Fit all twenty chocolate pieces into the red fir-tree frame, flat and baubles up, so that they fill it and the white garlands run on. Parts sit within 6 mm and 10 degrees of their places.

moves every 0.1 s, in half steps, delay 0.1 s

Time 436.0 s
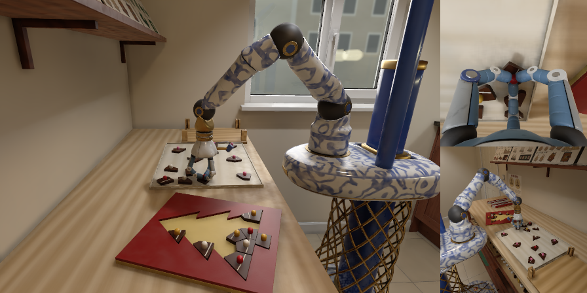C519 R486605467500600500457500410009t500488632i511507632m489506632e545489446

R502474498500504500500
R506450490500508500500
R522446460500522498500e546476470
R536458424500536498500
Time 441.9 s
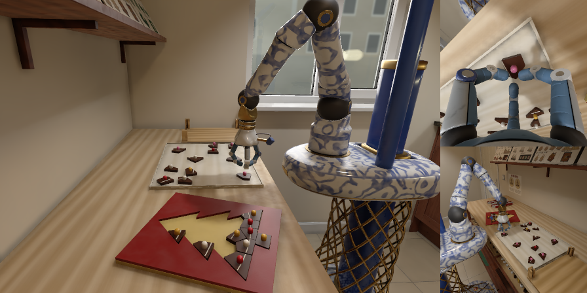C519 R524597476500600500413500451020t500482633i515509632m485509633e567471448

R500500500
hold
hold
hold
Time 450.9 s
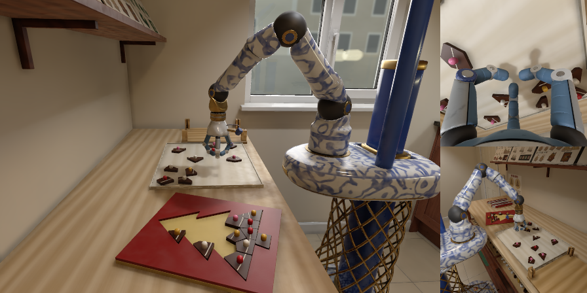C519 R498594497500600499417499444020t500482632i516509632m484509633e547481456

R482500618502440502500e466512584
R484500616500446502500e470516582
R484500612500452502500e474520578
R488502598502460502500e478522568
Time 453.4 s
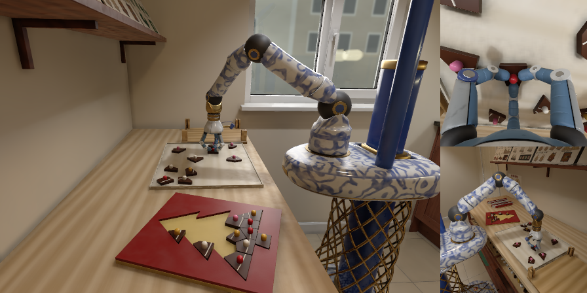C519 R494605543500600500474500404016t500485633i514508632m486508633e532493491

Rt500499500i496497500m502499500
Rt500500499i500499500m501499500
Rt500502498i498499498m503498497
Rt500504498i496498497m505497496
Ri497499497m504498497
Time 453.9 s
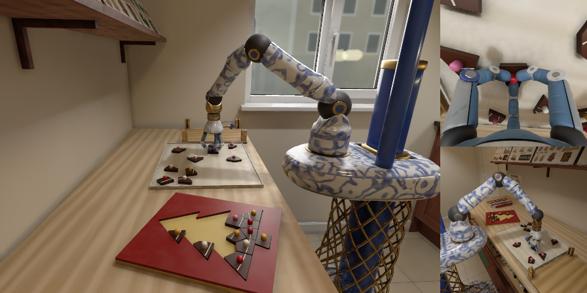C519 R494605543500600500474500404011t500486632i512507633m488507633e532493491

Ri497499498
Rt500502499
hold
hold
R500474498500504500500
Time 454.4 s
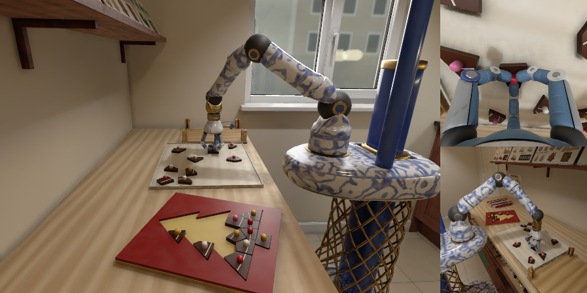C519 R494605543500600500474500404010t500488632i512507632m489507632e532493491

R498450488500510500500
R492448456500522500500e516474452
R486458422500536498500e514478428
R482474396500548498500i497498498m503497498e514484418
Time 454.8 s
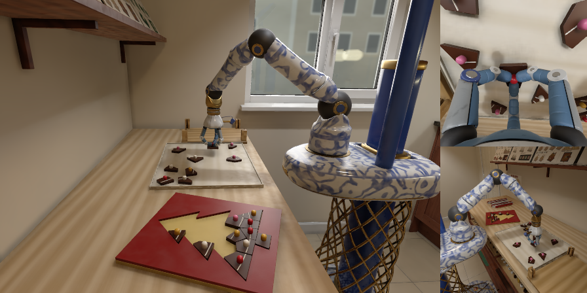C519 R493597539499600500465499406010t500488632i512507632m489507632e535488486

R480490386500556498500t500503499i496498498m504497498e512494414
R480498384500562498500t500503498i495497497m504496497e510504414
R478500384500566498500e512508416
R480500386500566500500e516512420
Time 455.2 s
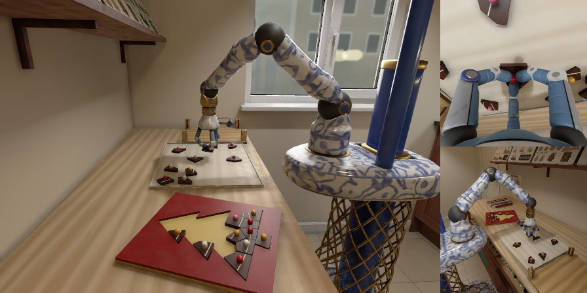C519 R488593514500600500430500428010t500488632i511506632m489507632e538487467

R480500392500566500500e516518424
R482500394498568498500e516522428
R482500396498568500500e518524432
R482502398500568500500
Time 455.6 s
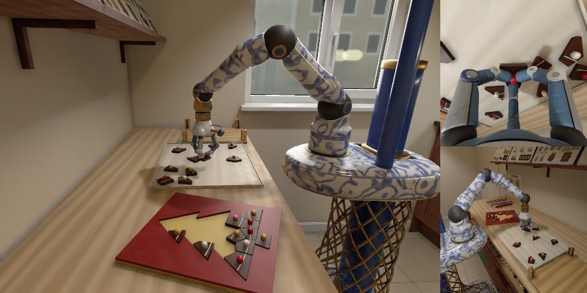C519 R483593490500600500404500472009t500487632i511506632m489506632e542490449

R482500400500568500500
R482500400500568500500
R482500400498568500500e518534446
R480500400498568500500e516540448
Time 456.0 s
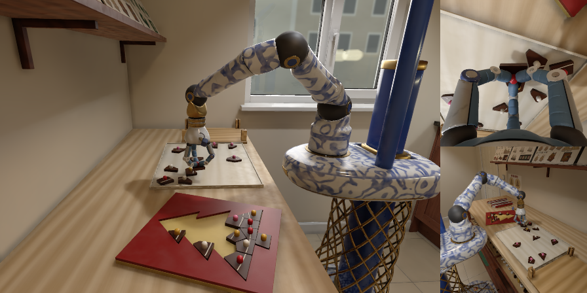C519 R479594467500600501403500524009t500487632i511506632m489506632e546496436

R480500396500568500500
R482500392500568500500
R480500390498566500500
R478500388498566500500
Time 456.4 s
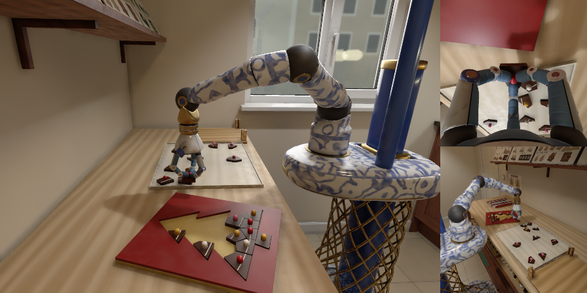C519 R475593443500600501427499569009t500487632i511506632m489506632e550505425

R478500386500564500500e500548476
R478500386500560500500e494552482
R478500392498554500500e484550494
R480502408498542502500
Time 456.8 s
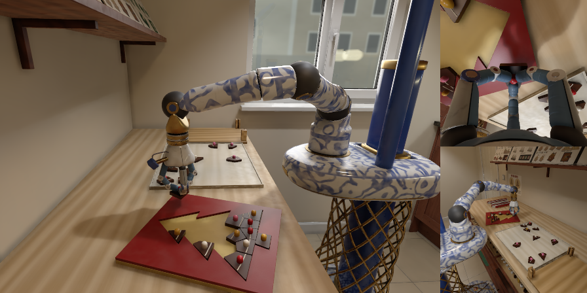C519 R470593418500600501467499595009t500487632i511506632m489506632e550516420

R482504426498532502500
R488512450498520502500
R494520476498510500500
R496514492
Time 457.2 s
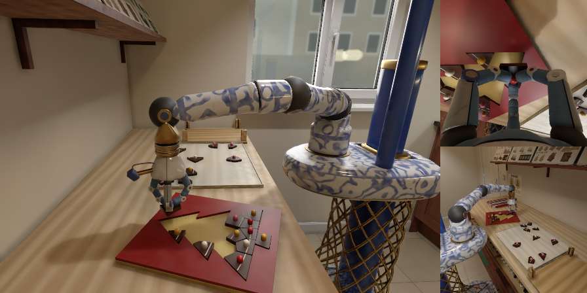C519 R467595401500600501492499600009t500487632i511506632m489506632e545524421

hold
hold
hold
R502510502
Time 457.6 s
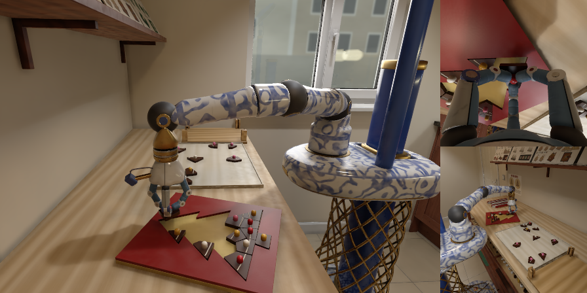C519 R466597400500600501493499600009t500487632i511506632m489506632e544526422

R502520504498498500500
R502520504
R500516502
R500514500
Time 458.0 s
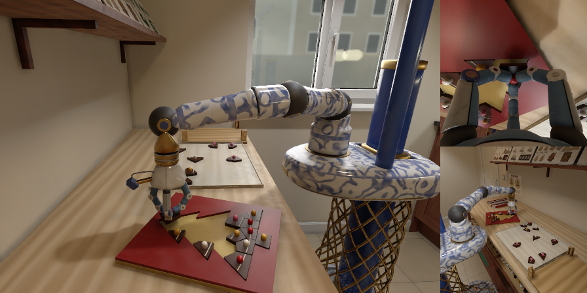C519 R467601400500600500492501600009t500487632i511506632m489506632e545527421

R500514502
R498512502
R496508502
R496502502
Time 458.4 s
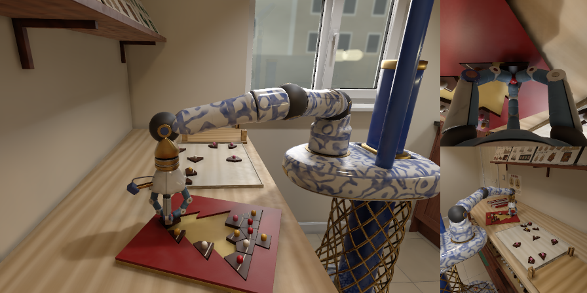C519 R467604400500600500492500600009t500487632i511506632m489506632e544528421

R496500500t500503499i497498498m503498498
R498500500t500501499i499499499m501499499
Rt500499500i501500500m499500500
Rt500499500i501501500m499501500
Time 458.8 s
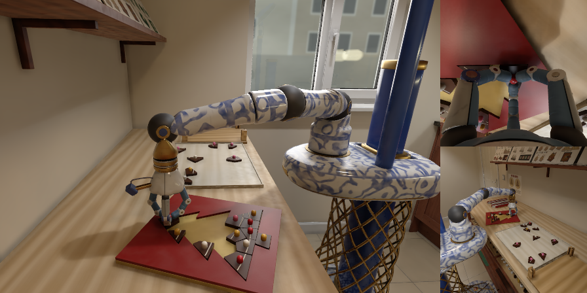C519 R466604400500600500492500600010t500487632i511506632m488506632e543529422

Rt500498500i502501500m498501500
Rt500498500
Ri501501500
Rt500499500i501501500m499501500
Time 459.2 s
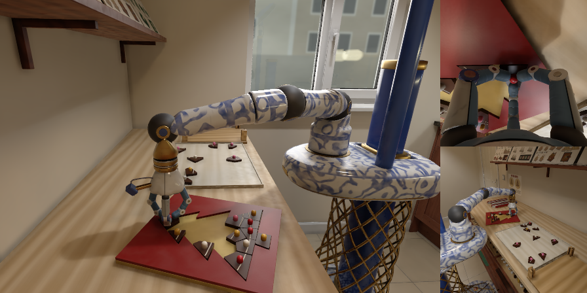C519 R466604400500600500492500600014t500485632i513507632m486507632e543529422

Rt500499500
hold
Rt500499500
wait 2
R500474504t500499500i501501500m499501500
R500450514
R504450548502502500500e518462494
